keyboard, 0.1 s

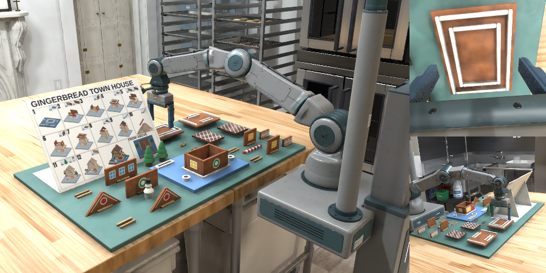R -176 562 1565, 0 100 0, -72 0 70, 110. Base. Camera 1547, 0 37 93, 100 0 0

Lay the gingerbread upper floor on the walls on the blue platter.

> f3
